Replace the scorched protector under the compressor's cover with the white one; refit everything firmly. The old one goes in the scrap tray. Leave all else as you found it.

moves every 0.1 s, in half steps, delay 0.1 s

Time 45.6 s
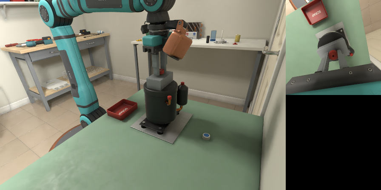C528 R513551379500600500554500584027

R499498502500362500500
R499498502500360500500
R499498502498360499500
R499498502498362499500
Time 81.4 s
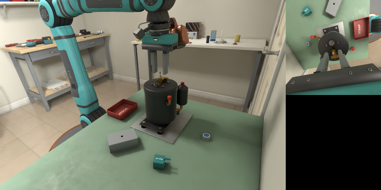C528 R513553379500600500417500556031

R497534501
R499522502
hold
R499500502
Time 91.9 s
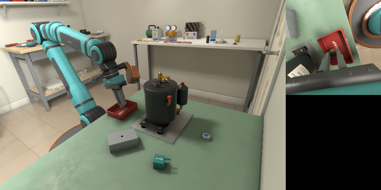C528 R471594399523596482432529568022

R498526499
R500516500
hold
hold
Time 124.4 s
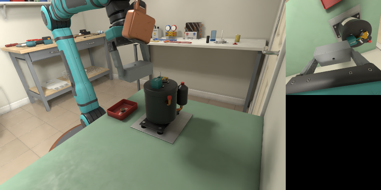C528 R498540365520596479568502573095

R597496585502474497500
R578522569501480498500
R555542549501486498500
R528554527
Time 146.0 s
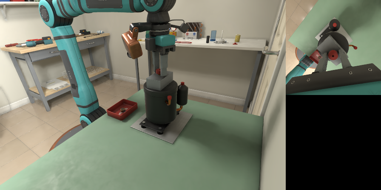C528 R513551379500600500563500422036

R499498502498362499500
R497498501500362500500
R497498501500362500500
R497498501500362500500
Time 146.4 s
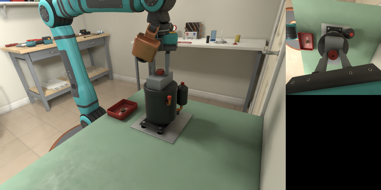C528 R513551379500600500600500495036

R499498502500360500500
R499498502501360498500
R499498502501362498500
R497496501501362498500
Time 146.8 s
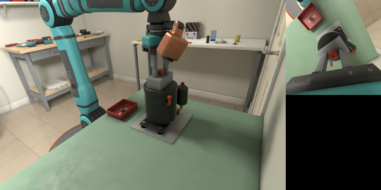C528 R513551379500600500571500571036

R497496501498362499500
R497498501498362499500
R497498501500362500500
R497498501500362500500
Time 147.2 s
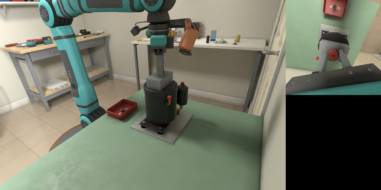C528 R513551379500600499495501600036

R499498502500362500500
R499498502500362500500
R499498502502362501500
R497498501502362501500
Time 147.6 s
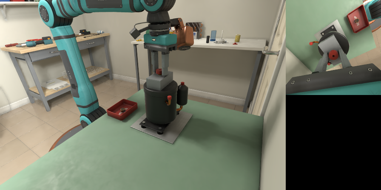C528 R513551379500600499423500564036

R497498501500362500500
R497498501500362500500
R497498501500360500500
R499498502500376500484
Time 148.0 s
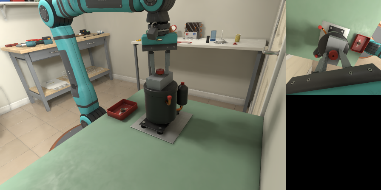C528 R513551379500600500401500485036

R499498502500454500500
R499498502500544500500
R499498502502608501500
R499498502500632500500
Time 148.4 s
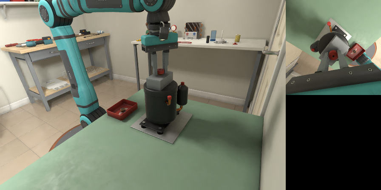C528 R513551379500600500401500487027

R499498502500638500492
R499498502500638500500
R499498502500638500500
R499498502500638500500
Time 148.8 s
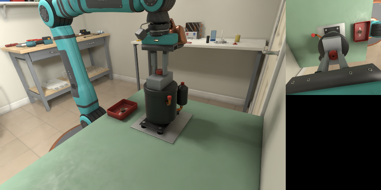C528 R513551379500600500424500565027

R500498500500638500500
R500498500500638500500
R500498500500640500500
R500498500500640500500
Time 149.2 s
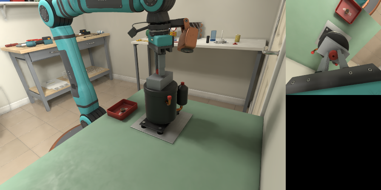C528 R513551379500600500497500600027

R500498500500638500500
R500498500500638500500
R500498500500638500500
R500498500500638500500
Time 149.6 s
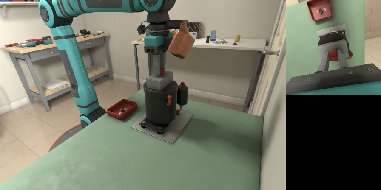C528 R513551379500600500572500569027

R500498500500638500500
R500498500500638500500
R498498499500640500500
R498498499500640500500
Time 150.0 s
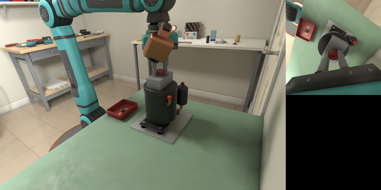C528 R513551379500600500600500493027

R498498499500638500500
R498498499500638500500
R498498499500638500500
R498498499500638500500
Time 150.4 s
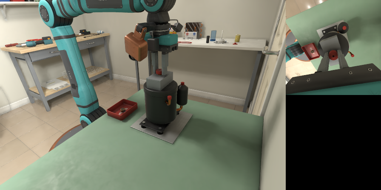C528 R513551379500600500562500422027

R498498499500638500500
R498498499500632500500
R498498499500594500500
hold
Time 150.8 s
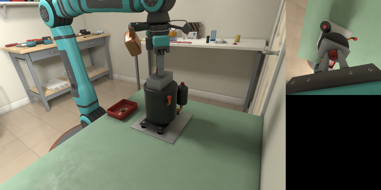C528 R513551379500600500491500400027

hold
hold
hold
R497498501500454500510
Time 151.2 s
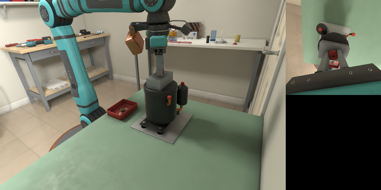C528 R513551379500600500484500401027

R497498501500406500500
R497498501500372500500
R497498501500364500500
R499498502500362500500
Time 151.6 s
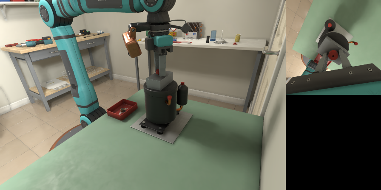C528 R513551379500600500546500411037

R499498502500362500500
R499498502498362499500
R497498501498362499500
R497498501498360499500
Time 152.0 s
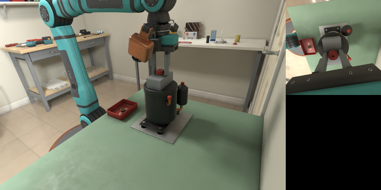C528 R513551379500600500597500474037

R497498501500360500500
R499498502500362500500
R499498502501362498500
R497498501501362498500
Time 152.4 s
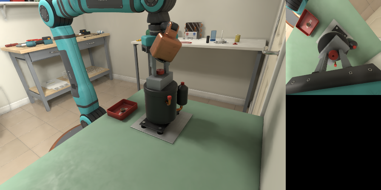C528 R513551379500600500584500554037

R497498501500362500500
R497498501500362500500
R499498502500362500500
R499496502501362498500
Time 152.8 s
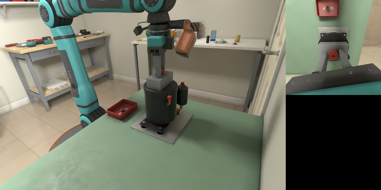C528 R513551379500600500516500599037

R497496501501362498500
R498498499500362500500
R498498499500362500500
R499498502500362500500
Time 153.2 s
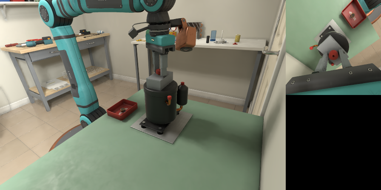C528 R513551379500600500438500578037

R499498502500362500500
R497498501500362500500
R497498501500360500500
R497498501500360500500
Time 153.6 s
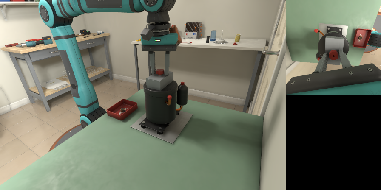C528 R513551379500600500400500506037

R499498502500376500483
R499498502500454500500
R499498502502544501500
R499498502502608501500
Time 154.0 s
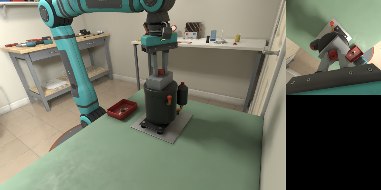C528 R513551379500600500405500469027

R499498502500632500492
R499498502500638500500
R499498502500640500500
R499498502500640500500
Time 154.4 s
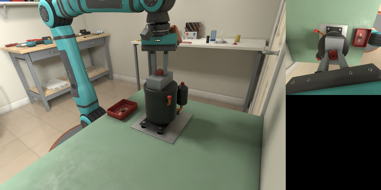C528 R513551379500600500412500547027

R500498500500638500500
R500498500500638500500
R500498500500638500500
R500498500500640500500
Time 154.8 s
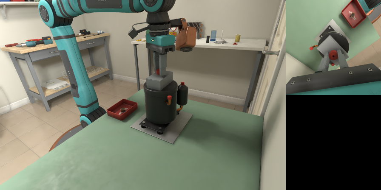C528 R513551379500600500476500597027

R500498500500640500500
R500498500500638500500
R500498500500638500500
R500498500500638500500
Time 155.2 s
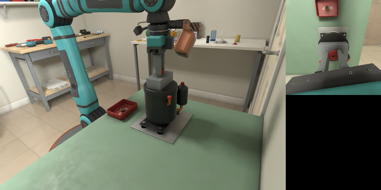C528 R513551379500600499556501583027

R500498500501640498500
R500498500501640498500
R500498500501638498500
R500498500501638498500
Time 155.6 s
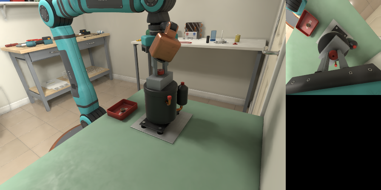C528 R513551379499600500599501514027

R498498499501638498500
R498498499500640500500
R498498499500640500500
R498498499498640499500
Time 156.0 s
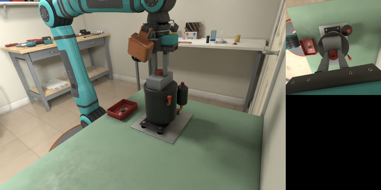C528 R513551379500600500577501436027

R498498499498638499500
R498498499500638500500
R498498499500630500500
R498498499500592500500
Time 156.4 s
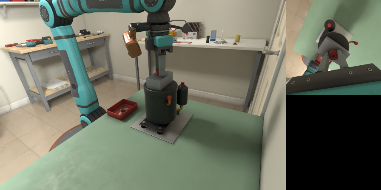C528 R513551379500600501505501400027

R498498499500548500500
hold
hold
hold
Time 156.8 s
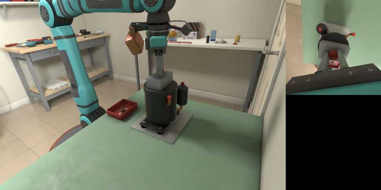C528 R513551379500600501484501401027

R497498501500454500510
R497498501500406500509
R497498501498372499500
R499498502498364499500
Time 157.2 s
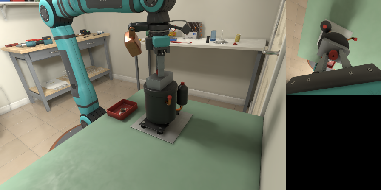C528 R513551379500600501526501404036

R499498502498362499500
R499498502500362500500
R497498501500362500500
R497498501500362500500
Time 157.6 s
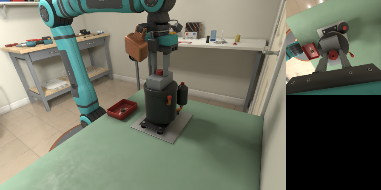C528 R513551379500600500589500455036

R497498501498360499500
R499498502498360499500
R499498502500362500500
R497498501500362500500
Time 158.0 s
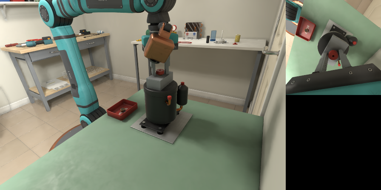C528 R513551379500600500593500536036

R498498499501362498500
R497498501501362498500
R497498501501362498500
R499498502500362500500
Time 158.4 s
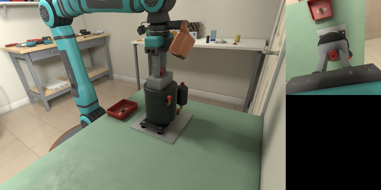C528 R513551379500600500536500593036

R499498502500362500500
R499496502500362500500
R497496501501362498500
R497498501501362498500
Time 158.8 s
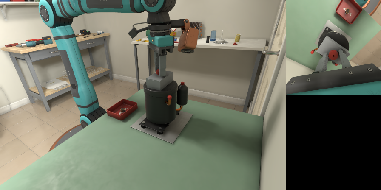C528 R513551379500600500455500589036

R497498501500362500500
R499498502500362500500
R499498502500360500500
R497498501500360500500
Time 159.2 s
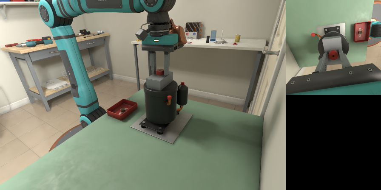C528 R513551379500600500404500527036

R498498499500362500500
R497498501500378500479
R499498502500454500500
R499498502500542500500
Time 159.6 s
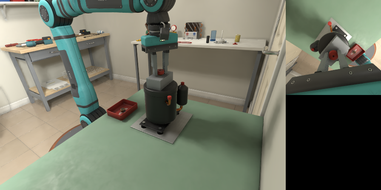C528 R513551379500600500408500460027

R499498502500608500500
R499498502500632500500
R499498502500638500500
R499498502500638500500
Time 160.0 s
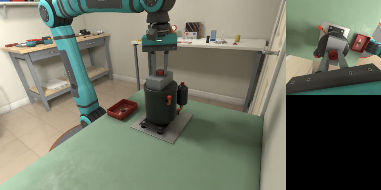C528 R513551379500600500404500528026

R499498502500638500500
R499498502500638500500
R499498502500640500500
R500498500500640500500
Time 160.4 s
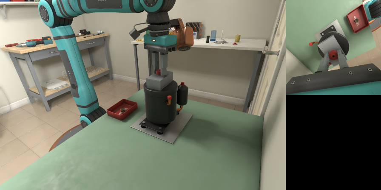C528 R513551379500600500456500590026

R500498500500638500500
R500498500500638500500
R500498500500638500500
R500498500500638500500
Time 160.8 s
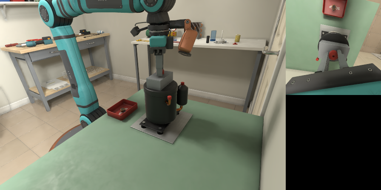C528 R513551379500600500538500593026

R500498500500638500500
R500498500500638500500
R500498500501640498500
R500498500501640498500
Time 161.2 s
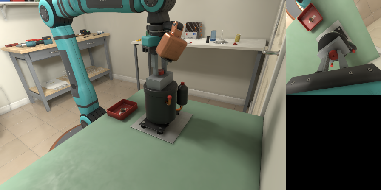C528 R513551379499600500594501534026

R500498500500640500500
R498498499500636500500
R498498499500622500500
R498498499498606499500
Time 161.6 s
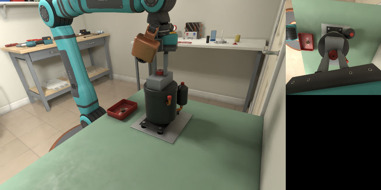C528 R513551379499600500590501456026

R498498499498586499500
R498498499500570500500
R498498499500560500500
R500498500500556500500
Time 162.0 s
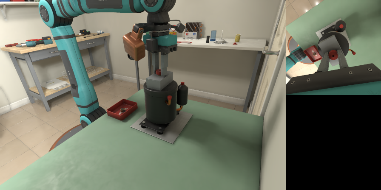C528 R513551379500600500561500421026

R500498500500544500500
R500498500500534500500
R497498501500500500500
hold
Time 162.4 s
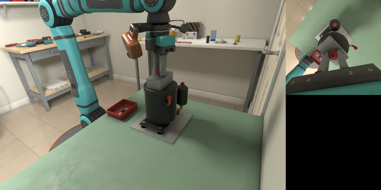C528 R513551379500600500545500411026

hold
hold
hold
R497498501500496500518
